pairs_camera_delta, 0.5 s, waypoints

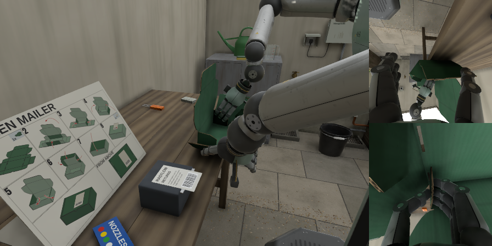R 167 -36 1027, -47 69 55, -41 38 -83, 0, tips 0 -6 141, 23 11 146, 0 9 145, -23 7 145. L 133 102 678, 3 34 94, -98 -18 10, 126, tips 0 76 145, 23 -74 147, 0 -74 147, -23 -74 147. Base. Camera 460, -1 -90 -43

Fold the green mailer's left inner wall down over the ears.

R: position x=-1 y=+4 z=+3 rotation rx=+0.1 ry=+0.1 rz=-0.4 thumb thumb_x=+0 thumb_y=+15 thumb_z=-8 index index_x=+0 index_y=-11 index_z=-4 middle middle_x=+0 middle_y=-9 middle_z=-3 ring ring_x=+0 ring_y=-5 ring_z=-2 | L: position x=+25 y=-32 z=+53 rotation rx=-4.5 ry=-3.5 rz=+2.8 thumb thumb_x=+0 thumb_y=+0 thumb_z=+0 index index_x=+0 index_y=+0 index_z=-1 middle middle_x=+0 middle_y=+0 middle_z=+0 ring ring_x=+0 ring_y=+1 ring_z=+0 | base forward=+0 left=+0 turn_left=+0.0
